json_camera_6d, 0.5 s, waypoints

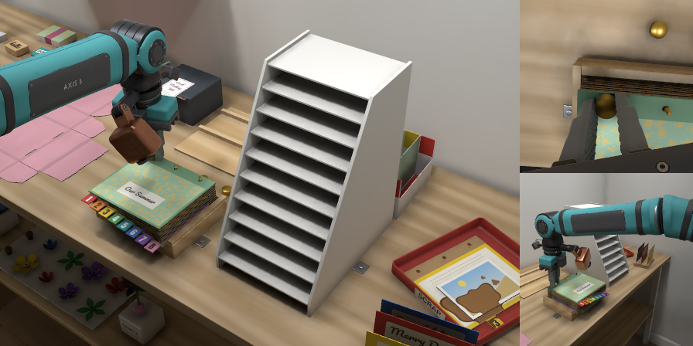R -206 -40 1328, 2 78 62, 95 18 -26, 19. Base. Camera 884, -2 -78 -62
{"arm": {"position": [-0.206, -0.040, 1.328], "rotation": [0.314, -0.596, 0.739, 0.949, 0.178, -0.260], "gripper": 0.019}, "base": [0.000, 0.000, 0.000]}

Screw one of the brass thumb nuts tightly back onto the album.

{"arm": {"position": [-0.205, -0.040, 1.328], "rotation": [-0.654, -0.458, 0.603, 0.756, -0.418, 0.503], "gripper": 0.034}, "base": [0.000, 0.000, 0.000]}
